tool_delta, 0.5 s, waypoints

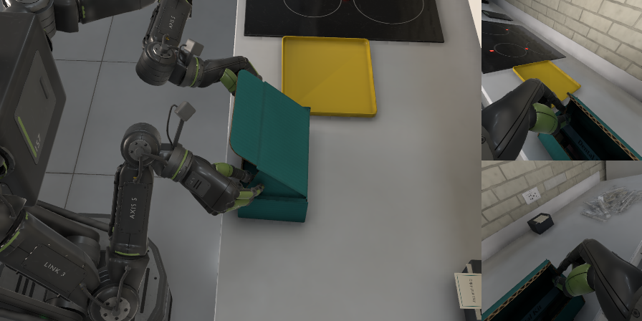R 32 916 605, 74 56 37, 45 0 -89, 0, tips 18 37 124, 17 52 124, 7 46 63, -10 43 56, -22 42 51. L 43 913 811, 70 56 -44, -54 1 -84, 0, tips 18 -39 124, 16 -54 125, 6 -45 62, -10 -43 55, -22 -42 50. Base. Camera 1023, 0 81 59, 100 0 0

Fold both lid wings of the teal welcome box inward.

R488498507501498499500t499513496i502488496m500499501r500500500l500500500 L489502507499499500501t499487495i502513494m500500501r500500500l500500500 B500500500
